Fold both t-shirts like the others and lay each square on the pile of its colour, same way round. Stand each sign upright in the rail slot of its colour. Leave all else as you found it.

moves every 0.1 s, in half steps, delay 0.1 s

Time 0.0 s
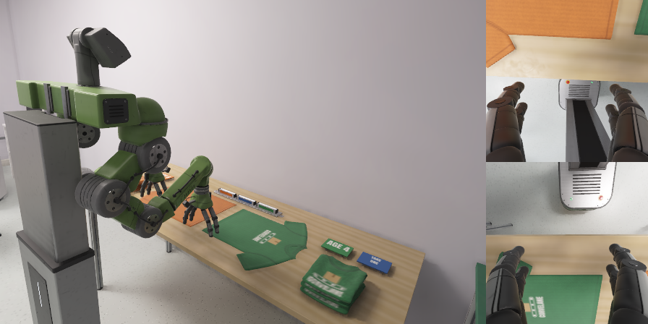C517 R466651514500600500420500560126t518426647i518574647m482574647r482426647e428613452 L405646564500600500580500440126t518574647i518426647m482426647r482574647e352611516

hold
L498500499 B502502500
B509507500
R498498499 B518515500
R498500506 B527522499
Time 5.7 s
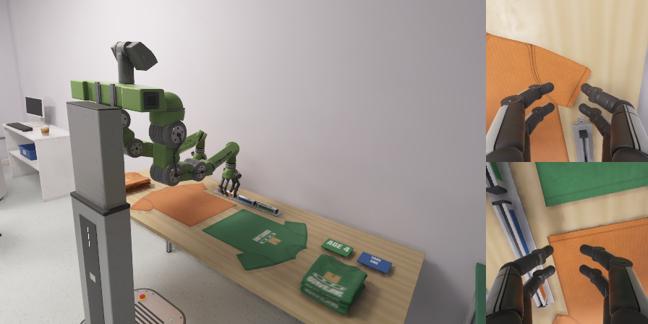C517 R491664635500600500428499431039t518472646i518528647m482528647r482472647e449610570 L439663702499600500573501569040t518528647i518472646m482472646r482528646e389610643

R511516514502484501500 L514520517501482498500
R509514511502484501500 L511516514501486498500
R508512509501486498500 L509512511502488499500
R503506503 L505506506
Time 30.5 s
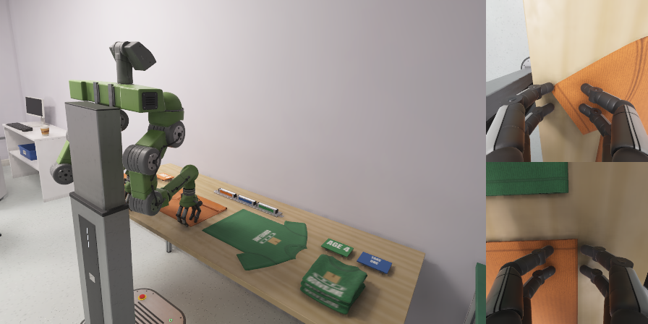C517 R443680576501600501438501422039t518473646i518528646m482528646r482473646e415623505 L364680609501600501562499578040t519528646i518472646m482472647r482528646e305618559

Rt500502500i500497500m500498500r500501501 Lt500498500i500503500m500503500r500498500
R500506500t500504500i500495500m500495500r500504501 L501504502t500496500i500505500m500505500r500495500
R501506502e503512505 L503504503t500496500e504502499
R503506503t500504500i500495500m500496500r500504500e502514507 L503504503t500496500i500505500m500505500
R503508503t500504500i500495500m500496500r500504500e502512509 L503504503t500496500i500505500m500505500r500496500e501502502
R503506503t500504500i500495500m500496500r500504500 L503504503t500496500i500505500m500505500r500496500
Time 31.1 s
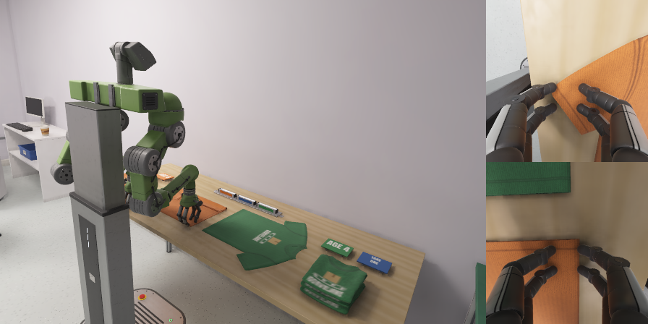C517 R444680577501600501437501422030t518477646i518523646m482524646r482476646e415625506 L364680610501600501562499578032t519524646i518477646m482477647r482524646e306618559

R503506503t500503501i500495500m500496500r500503501 L503504503t500496500i500505500m500505500r500496500
Rt500503501i500495500m500496500r500503501 L503504503t500496500i500505500m500505500
R502506501t500503501i500495500m500496500r500503501 L503504505t500496501i500505500m500505500r500496501
R503506503t500504500i500495500m500496500r500504501 L503504503t500496501i500505500m500505500
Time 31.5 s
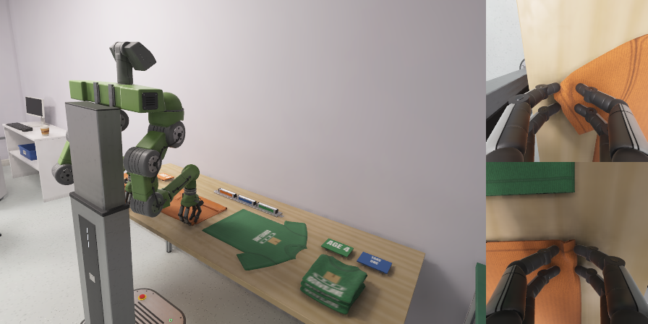C517 R445680578501600501437501422020t518482646i518517646m482519646r482481646e415625507 L365680611501600501562499578021t519520646i518482646m482482647r482520646e307619560

R503508503t500505500i500495500m500496500 L503504503t500496500i500505500m500505500r500497501
R503508503t500505500i500495500m500495500r500504500 L503504503t500495500i500505500m500505500r500496500
Rt500504500i500495500r500504500 L503504503t500495500i500505500m500505500r500496500
R502508501t500504500i500495500m500495500 L503504503t500496500i500505500m500505500r500496500
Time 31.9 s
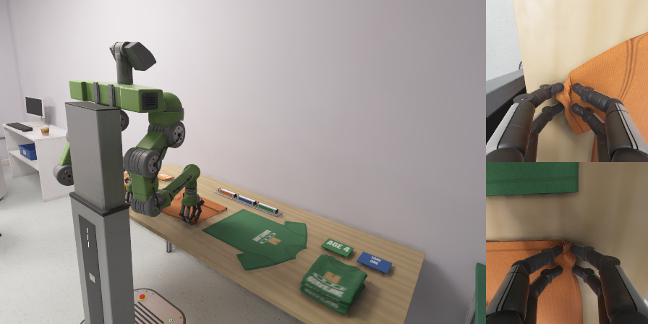C517 R445680579501600501437501422009t518487646i518512647m482515646r482486646e415626508 L366680612501600501562499578011t519515646i518488647m482488647r482515646e308620560

R502506501t500504500i500495500m500495500r500503501 L501504502t500495500i500505500m500505500r500496500
R502506501t500504501i500494500m500495500r500503501 Lt500495500i500505500m500505500r500496500
Rt500504500i500493499m500495500r500503501 L500504500i500506499m500506499r500496500
Rt500505500i500492499m500494500r500504501 Lt500500499i500507499m500507499r500495500
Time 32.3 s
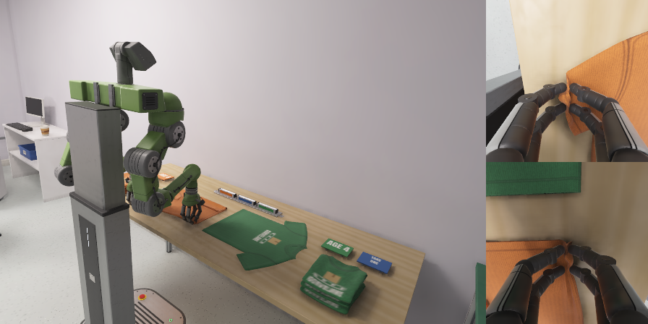C517 R446680579501600500438501422003t518490647i518509648m482511647r482489646e415626509 L366680613501600501562499578002t518510647i518492647m482492647r482511646e309620561

Rt500501499i500496498m500494499r500505500 Lt500500499i500508499m500507499
Rm500493499r500506500 Lt500497499i500504498m500504498r500497499
Rm500492499r500502499e501528502 Lt500487495i500516491m500517491r500484493e499502502
Rt500508497i500488495m500489495r500509496 Lt500477489i500528482m500530481r500471484
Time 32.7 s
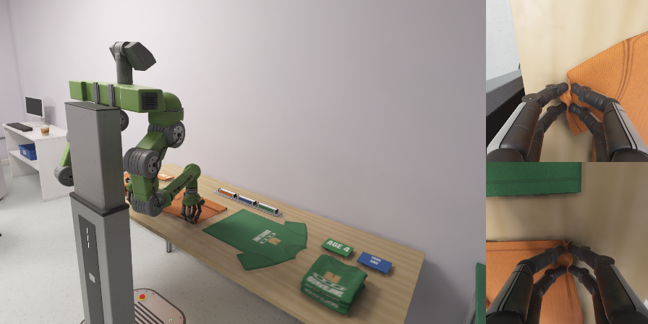C517 R446680580501600501437501422003t518490647i518509648m482509648r482491647e415626509 L366680613501600501562499578002t518512647i518494648m482494648r482511647e309620561

Rt500517492i500475487m500477487r500523488 Lt500472484i500537474m500537473r500463476
Rt500526486i500464477m500466477r500534479 Lr500464477
Rt500527484i500461473m500464474r500537476
Rr500536476 Li500536474
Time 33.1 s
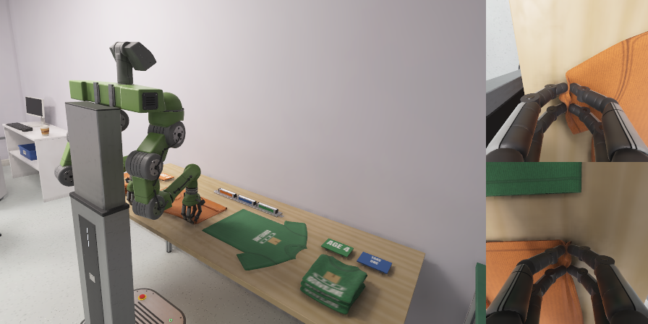C517 R446680580500600501437501422000t518491647i518508647m482507647r482492646e416629510 L366680613501600501562499578000t519510647i518494647m482494647r482510646e309621561

hold
Ri500462474
L500502500
R499504498 L500494500
R501500498 L500486500500500500500
R500496500 L501480502
R502494501 L503478503502500499500
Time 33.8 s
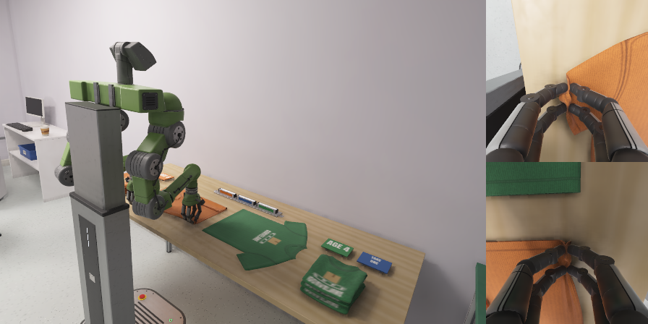C517 R446680579500600500438500422000t518491647i518507647m482507647r482492646e416629510 L366679613501600501562499578000t519510647i518494647m482494647r482510646e309620561

R502490501 L503476503
R501488502 L505474506502500499500
R501488502 L506474508503500497500
R501488502 L508472509
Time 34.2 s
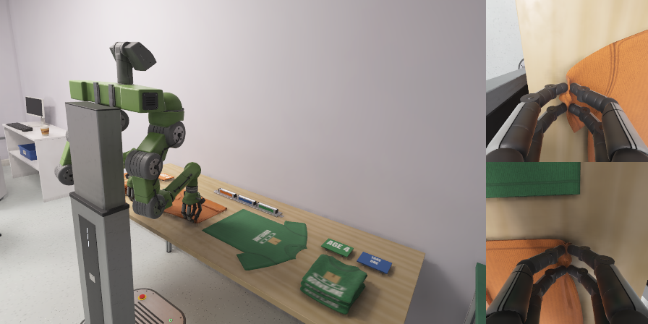C517 R446678580500600500437500422000t518491647i518507647m482506647r482492646e416629510 L367674613502600502562497578000t519510647i518494647m482494647r482510646e309620561

R503486503 L509470511503500497500
R505486506 L512468516503500497500
R507486506 L515468519503500497500e519512512
R506486508 L518470522502500499500
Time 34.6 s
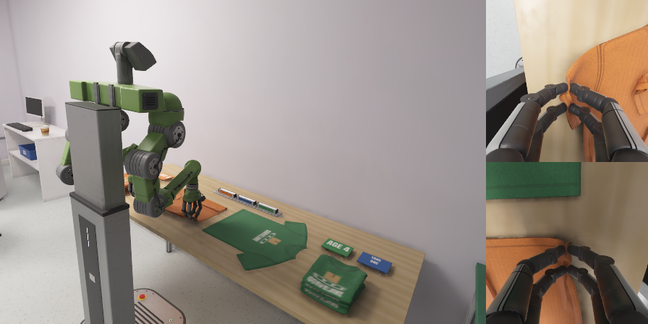C517 R446675580500600500437500422000t518491647i518507647m482506647r482492646e416628512 L369667616504600505562494578000t519510647i518494647m482494647r482510646e311619562

R506488508498500501500 L520470525502500499500
R507488511495500503500 L523472528
R509486511494500505500 L526472531
R511486512494500505500 L529472536
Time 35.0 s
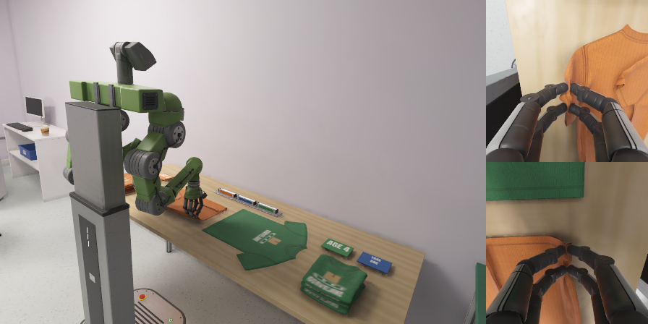C517 R448672582499600498437498422000t518491647i518507647m482506647r482492646e417627515 L373661621505600506562492578000t519510647i518494647m482494647r482510646e317622566

R513488514495500503500 L530474538499500502500
R512492516494500505500 L534478541
R512494516494500505500 L534486541498500501500
R513496514494500507500 L533492543495500503500
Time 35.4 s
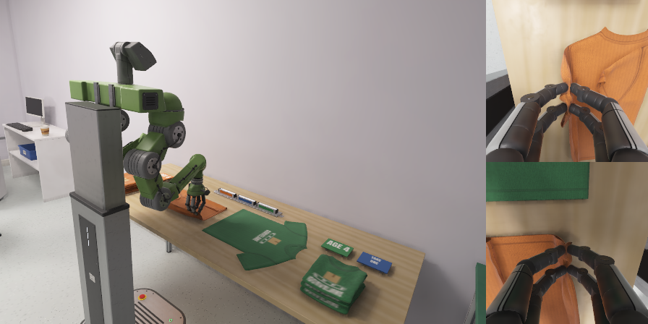C517 R450670585496600494438493422000t518491647i518507647m482506647r482492646e420625521 L379655629504600506562493578000t519510647i518494647m482494647r482510646e327621574

R513498514492500506500 L535498544493500504500
R512498516491500508500 L537500544492500506500
R512498516491500508500 L536502546491500508500
R514500517491500508500 L536502546491500508500
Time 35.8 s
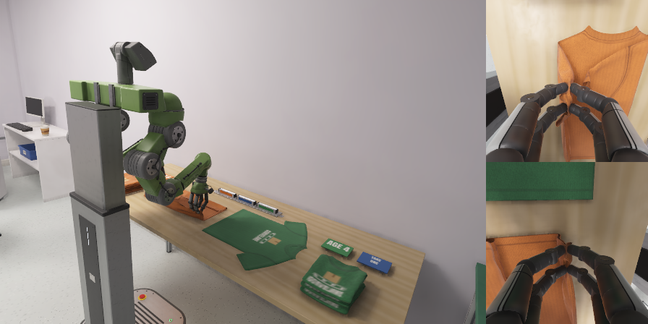C517 R452669588491599488438485423000t518491647i518508647m482507647r482492646e423622528 L387655638501600500563499578000t519510647i518494647m482494647r482510646e338619585

R514500515489500507500 L537502544492500506500
R513500514489500507500 L535506544491500508500
R512502516489500507500 L534512541489500509500
R512506516491500508500 L534518541486498511500
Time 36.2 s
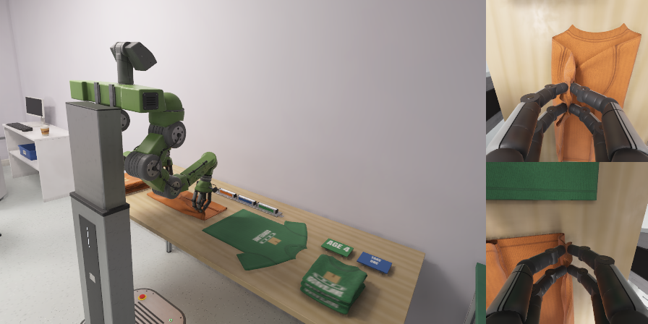C517 R455669591485597481439476424000t518491647i518508647m482507647r482492646e427618536 L394656648494600493562509578000t519510647i518494647m482494647r482510646e349614597

R512508516491500508500 L532524541486498511500
R513510514489500507500 L530528538489500509500
R513510514489500507500 L527528535489500509500
R511508514491500508500 L526528531489500509500
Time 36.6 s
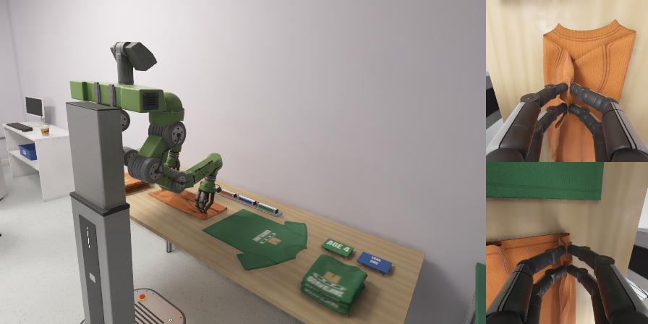C517 R458671594479594473441466427000t518491647i518508647m482507647r482492646e432615545 L401660656486597482561523576000t519510647i518494647m482494647r482510646e360611610

R509508511492500506500 L523526528489500509500
R508508509492500506500 L520524523489500509500e539486545
R506508508494500507500 L517524520489500507500e535484544
R506508508494500507500r500535477 L514524517489500507500e534488541
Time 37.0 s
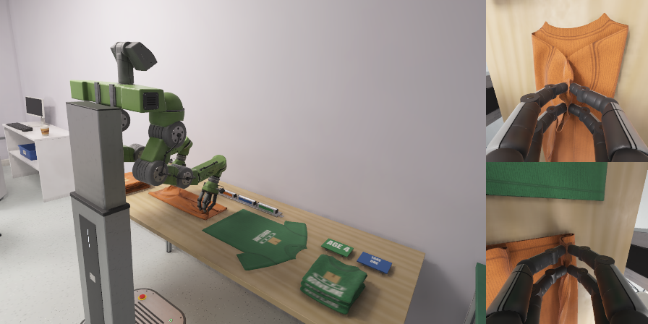C517 R460673597474591467443458429000t518491646i518508647m482507647r482492646e436612552 L406666662478594473558535574000t519510647i518494647m482494647r482510646e369608621

R507510506494500505500 L512524516491500508500e532494539
R505508506494500505500 L510520515492500506500e529494536
R503508503494500505500 L509518511492500506500e526494533
R503504503 L506512508494500505500e520494525
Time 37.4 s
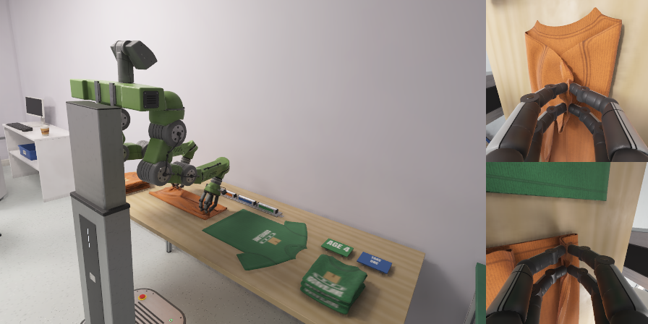C517 R461675599470588463445452431000t518492646i518508647m482507647r482492646e440611557 L409671666473590466556544570000t519510646i518494647m482494647r482510646e376606629

L504506501e511498512
R498498499500500500500
hold
hold
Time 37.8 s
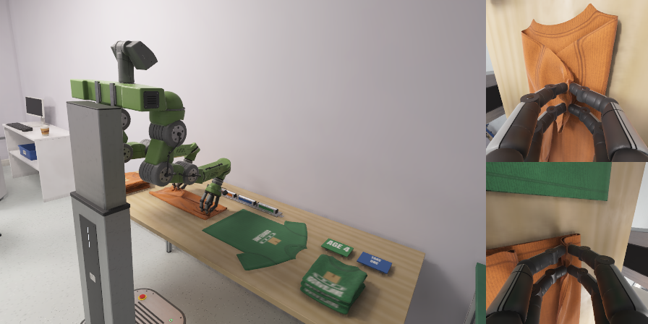C517 R462676599469587461446450432000t518492646i518508648m482507647r482492646e441610559 L410673667471588463555547569000t519510646i518494647m482494647r482509646e379605632

L498500499
hold
hold
hold
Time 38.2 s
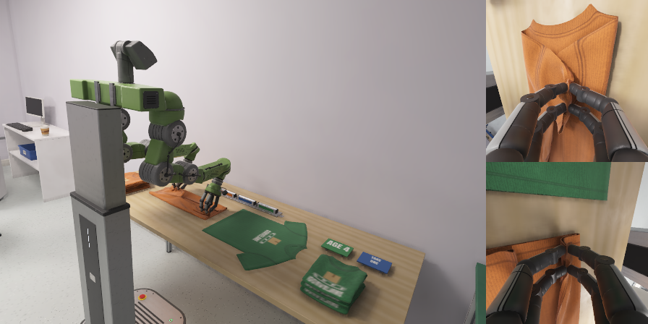C517 R462676599469587461446450432000t518492646i518508648m482507647r482492646e441610559 L410673667471588463555547569000t519510646i518494647m482494647r482509646e379605632

hold
hold
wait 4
R496498493 L493490489
R493496489501500498500 L485482481503500497500
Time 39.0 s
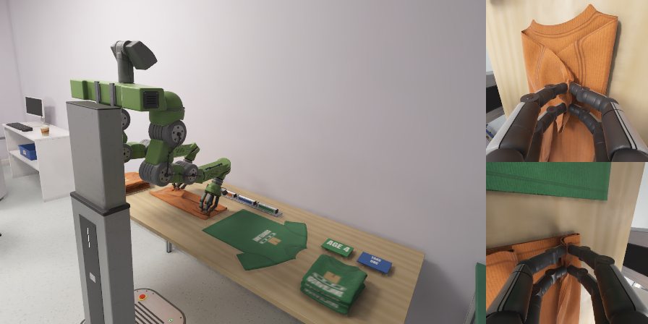C517 R462676599469587461446450432000t518492646i518508648m482507647r482492646e441610559 L410673667471588464555547569000t519510646i518494647m482494647r482509646e379605632

R489494486503500497500 L478478475506500495500
R488494484503500497500 L479478473506500495500
R488496484505500497500 L480482475506500495500
R491498489505500497500 L483486480505500497500
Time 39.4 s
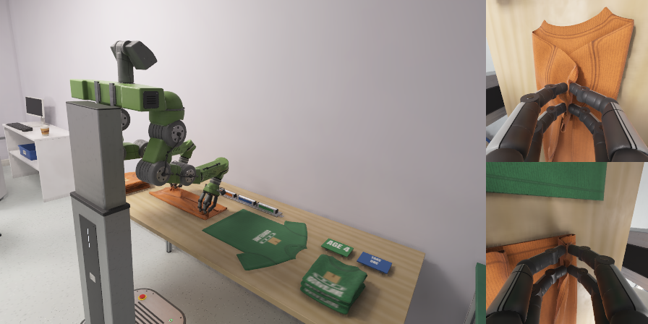C517 R460675597471588463445453431000t518492646i518508647m482507647r482492646e438610555 L406669662474591467557542571000t519510646i518494647m482494647r482510646e373604625

R494500492503500497500 L489492486505500497500
R495500494 L496496493
R499502498 L499504498498500501500
R500502500498500501500 L501510502493500504500
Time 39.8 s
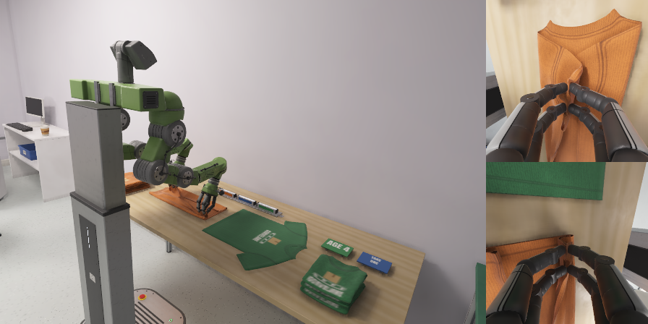C517 R459675595472589465444455430000t518492646i518508647m482507647r482492646e436612552 L404667660476592470558538572000t519510646i518494647m482494647r482510646e369605620

R500504500497500503500 L505518506492500506500
R500506500497500503500 L506522508492500506500
R502506501497500503500 L508522509494500505500
R502504501 L508518509497500503500
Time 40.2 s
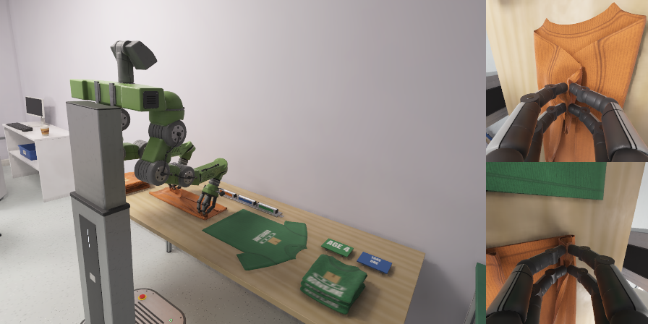C517 R459676596471588463445453431000t518492646i518508647m482507647r482492646e437612553 L405671662472589464556545570000t519510646i518494647m482494647r482509646e373605625

R500502500 L505510506498500501500
hold
hold
L499498498502500501500
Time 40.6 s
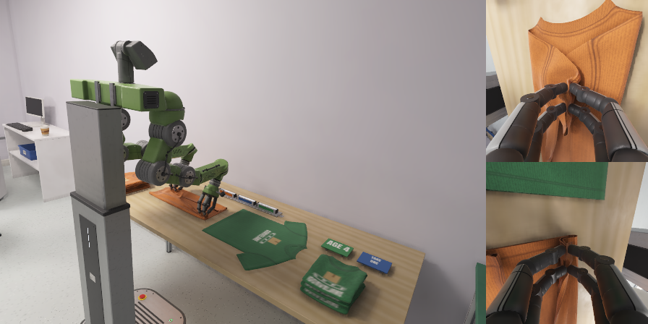C517 R459677596470588462445452431000t518492646i518508647m482507647r482492646e438612554 L406673663471588463555547569000t519510646i518494647m482494647r482509646e375606628

hold
hold
hold
hold
hold
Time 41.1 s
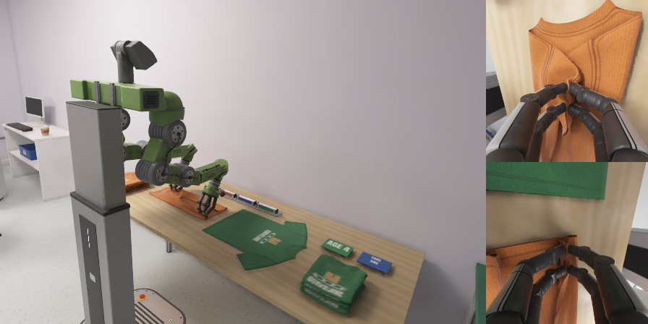C517 R459676596470588462445452431000t518492646i518508647m482507647r482492646e438612554 L406673663471588464555547569000t519510646i518494647m482494647r482509646e375606628

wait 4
R500498500 L500500500
R501498502t500522488i500467479m500470480r500530482 L507502511t500478488i500531480m500531479r500471483
R503498505502500499500t500505496i500488492m500490492r500510494 L515506519t500495496i500510492m500510492r500490494
R505500506506500495500t500486500i500512499m500514499r500487500 L515506519503500497500t500513500i500486499m500486499r500512500
R507500506508500494500t500481500i500520499m500520499r500480501 L511504512506500493500t500518500i500479499m500479499r500519501
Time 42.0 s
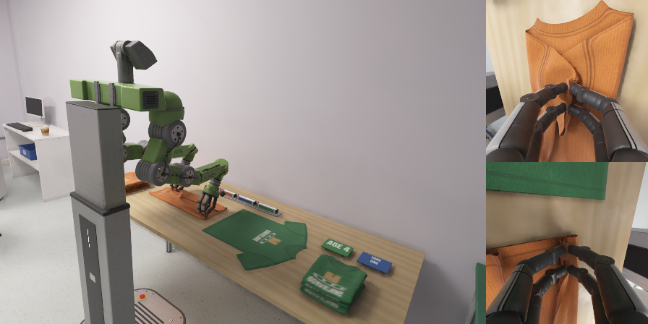C517 R460676597470588463445453431001t518491646i518508647m482508647r482492646e438612555 L408674665470588463555547569001t519510646i518493647m482493647r482509645e377606630

R505498506509500492500t500479501i500524500m500523501r500476502 L505500506509500492500t500520501i500475501m500477500r500522502
R503498505509500492500t500490500i500514500m500514501r500486501e494506492 L501500504511500493500t500509500i500486501m500486500r500512501
R505498506509500492500t500498500i500505500m500505500r500495500 L505500506511500493500t500502500i500495500m500495500e491506489
R509498511511500491500 L508500509511500491500
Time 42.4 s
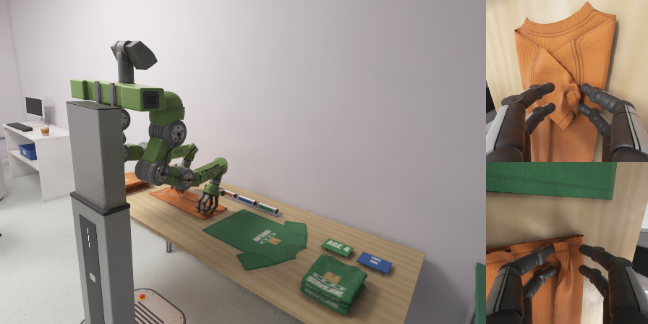C517 R461677598475591468443459429042t518470646i518528646m482528646r482472647e437614552 L410675667475591468557541571042t519529646i518472646m482472646r482528646e376609629

R512500516511500491500m500499500r500501500 L513500514511500491500t500497499i500505499m500505499r500494499
R515500519513500491500i500499500e497506497 L514500517514500489500t500492498i500513497m500513497r500487497
R518498522514500489500e499498498 L517498522514500489500t500489497i500518495m500517495r500482495
R520498525514500489500e498496499 L517498522514500489500t500492498i500512497m500511497r500489497e497510497
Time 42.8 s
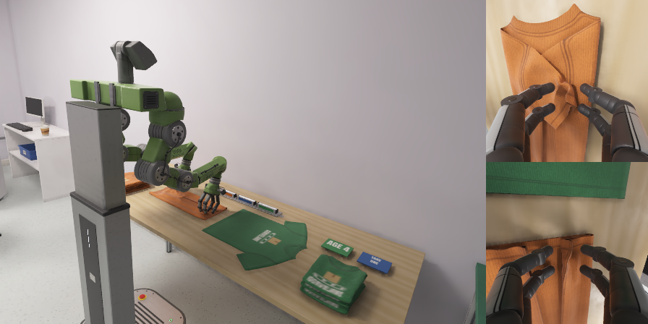C517 R464677602481595476441469426041t518472646i518529646m482528646r482472647e436616551 L413675671481595476560531574034t519525645i518476645m482476645r482524645e375611627

R521498527514500487500e501496502 L518498524514500489500t500507502i500490503m500490503r500510503e498508499
R523498528514500487500 L520498525514500487500
R520500525514500489500 L518500522514500487500
R517498522514500489500 L517498520514500489500
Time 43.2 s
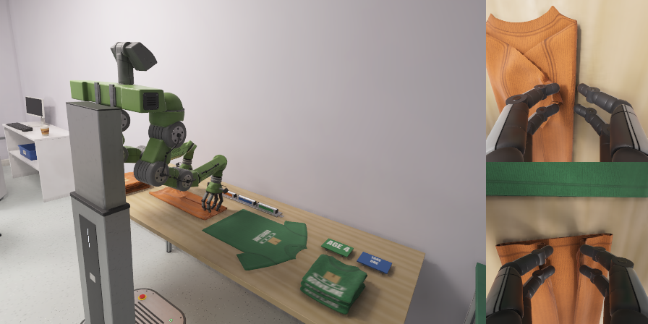C517 R469677608489598485439481423040t518472646i518528646m482528646r482472647e436616551 L417675676488598485561519577032t519525646i518477646m482477646r482523646e374613626

R512498516514500489500 L516498517511500491500
R510496509511500491500 L513494514511500491500
R509488505508500494500 L512488510509500492500
R510478503507500496500 L512480508507500496500
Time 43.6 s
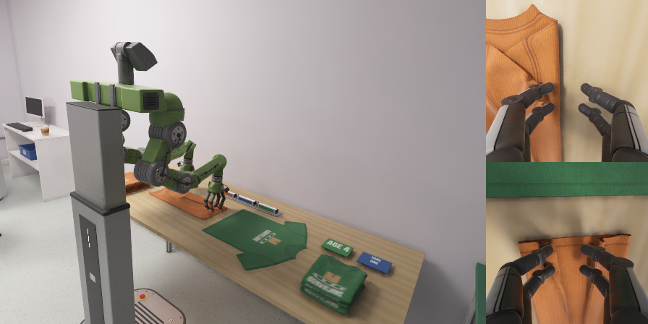C517 R472676612496600494438492422040t518472646i518528646m482528646r482472647e435618550 L421675681495600494562508578040t519528646i518472647m482472647r482527647e373616626

R510468501506500495500 L515472506506500495500
R509462498503500497500 L515464505506500495500
R509454497505500497500 L514458502
R507454496505500497500 L513458500503500497500
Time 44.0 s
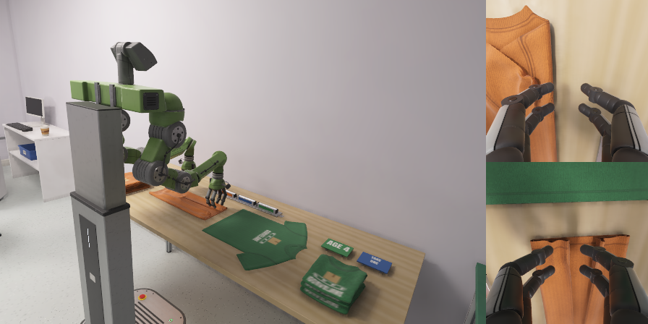C517 R474670613499600498438497422040t518472646i518528646m482528646r482472647e435617549 L424670682499600498562502578040t519528646i518472647m482472647r482527647e374615626

R503470497 L507472498
hold
hold
L500500500
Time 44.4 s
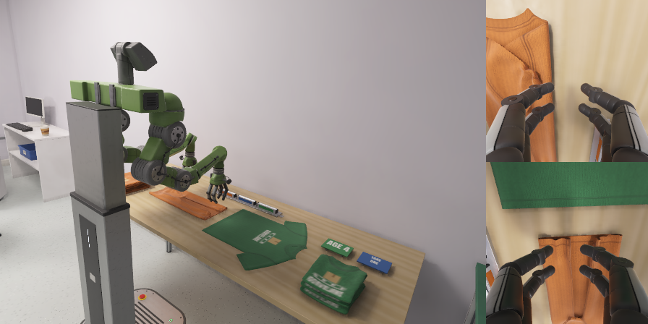C517 R475664613500600500438500422040t518472646i518528646m482528646r482472647e435615548 L426664682500600500562500578040t519528646i518472647m482472647r482527647e375613626

R499500498500502500500 L501498498
R495498490500508500500 L507496492502506501500
R491496483500514500500 L513494483502512501500
R487496480501518498500 L519492478500516500500
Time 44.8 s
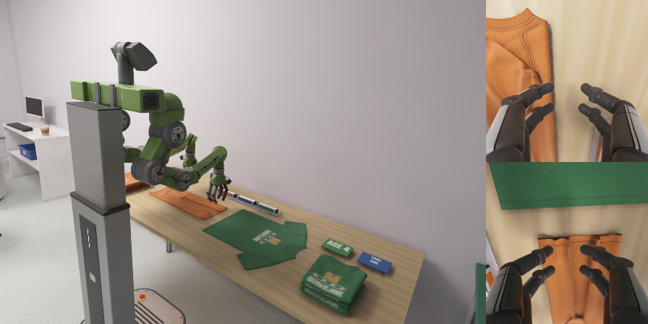C517 R475664612500600500436500423040t518472646i518528646m482528646r482472647e434615548 L427664682500600500564500577040t519528646i518472647m482472647r482527647e375613625

R485498479500520500500 L522492475500518500500
R483498478500522500500 L524492474500520500500
R484496476500524500500 L527492473500522500500
R484496476500524500500 L529492471501522498500
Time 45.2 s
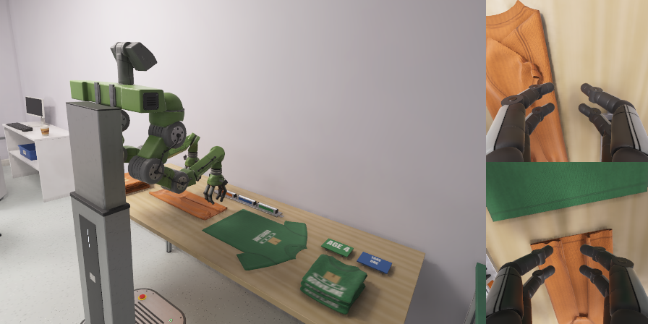C517 R472664608500600500425500433040t518472646i518528646m482528646r482472647e432616544 L431663677499600500573500568040t519528646i518472647m482472647r482527647e377612624

R483498474498526499500 L530492469501524498500
R483498474498528501500 L531494465498526499500
R482498476499530502500 L534494464498526499500
R483498478500532500500 L535496460500528500500
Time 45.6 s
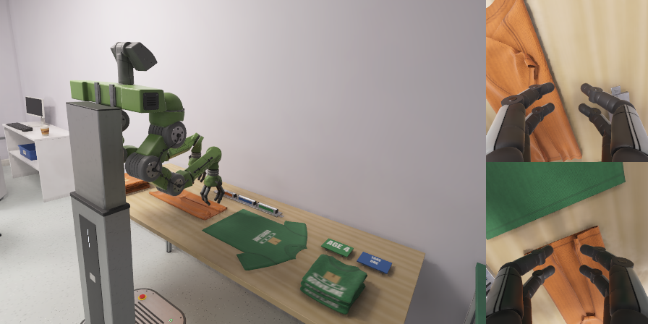C517 R469663603500600500414500449040t518472646i518528646m482528646r482472647e429616539 L438661671500600500584500554040t519528646i518472647m482472647r482527647e379610622

R484498476500532500500 L537496459500528500500
R483498478500532500500 L537494459500528500500
R485500481500534500500 L537496459501530498500
R486500483500534500500 L538498457501532498500
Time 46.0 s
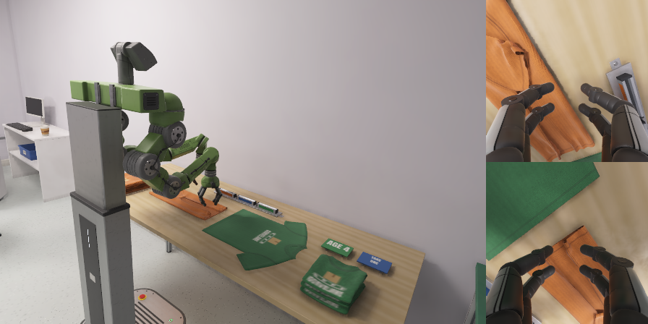C517 R466663598500600500404500471040t518472646i518528646m482528646r482472647e426618534 L446660663499600500593500536040t519528646i518472647m482472647r482527647e383609620

R488500484499534502500 L541498454498532499500
R491500489499534502500 L543498452500532500500
R493500489499534502500 L544502450500532500500
R492502491499532502500 L547504447501534502500
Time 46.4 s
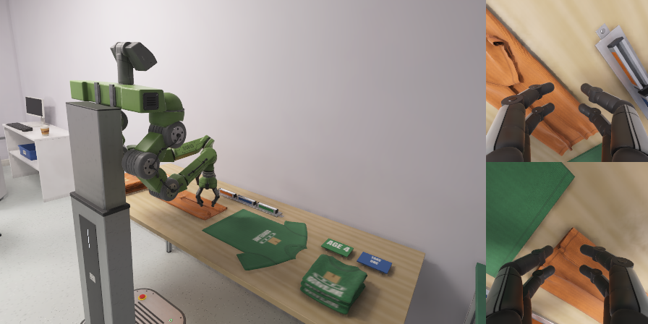C517 R464663595500600500400500496040t518472646i518528646m482528646r482472647e424619532 L455660653499600500599501513040t519528646i518472647m482472647r482527647e388608617

R490504491501532504500 L549504441501536502500
R492504493501532504500 L551506440501536502500
R492506493501532502500 L551508440499534502500
R493508496501532502500 L547510441499534502500e539482482
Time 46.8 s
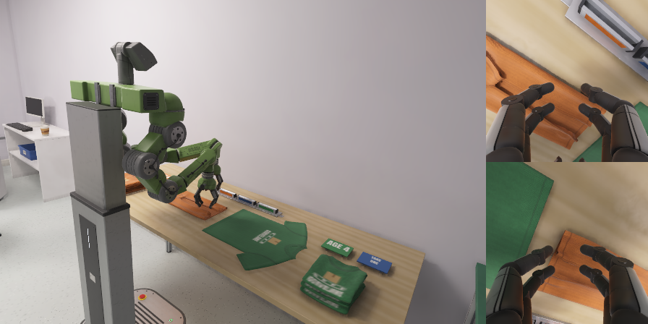C517 R462664594497600501402497520040t518472646i518528646m482528646r482472647e423621530 L466662642497600502599503487040t519528646i518472647m482472647r482527647e396606614

R493510496501530504500 L543512446502534501500
R493510496501530504500 L539512451502532501500
R494510498501530502500 L533512458499532502500
R496510499501528502500 L525514466499530502500
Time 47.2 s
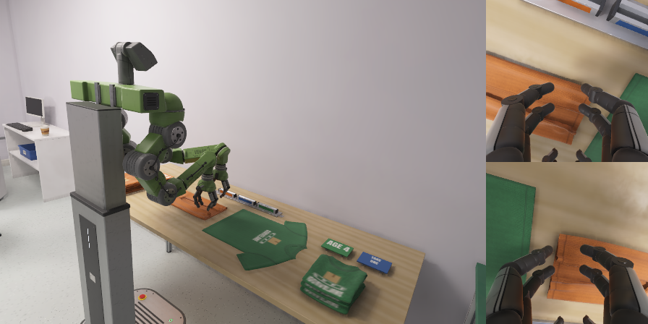C517 R461666593495600503409495542040t518472646i518528646m482528646r482472647e422624530 L476665630495600503593506463040t519528646i518472647m482472647r482527647e404602610

R496510499501524502500 L519514472500528500500
R496512499501518502500 L514514479502520501500
R496514499501510502500 L511514484502512501500
R496516499501506502500 L508518488502508501500
